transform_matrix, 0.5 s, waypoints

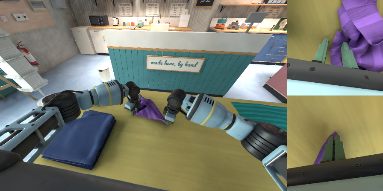R 511 -93 845, 0 1 -100, -95 30 1, 2. L 578 138 819, 0 0 -100, 90 -43 0, 30. Base. Head 9 43. Camera 171 12 1369, 72 11 -68, 15 -99 0
right matrix: -0.298 -0.955 -0.005 0.511 -0.955 0.298 0.005 -0.093 -0.004 0.006 -1.000 0.845; gripper: 0.002
left matrix: 0.435 0.900 0.000 0.578 0.900 -0.435 0.000 0.138 0.000 0.000 -1.000 0.819; gripper: 0.030
base: 0.000 0.000 0.000
head: 0.149 0.749

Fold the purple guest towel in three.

right gripper: 0.000
left matrix: 0.435 0.901 0.002 0.579 0.901 -0.435 0.000 0.139 0.001 0.002 -1.000 0.815
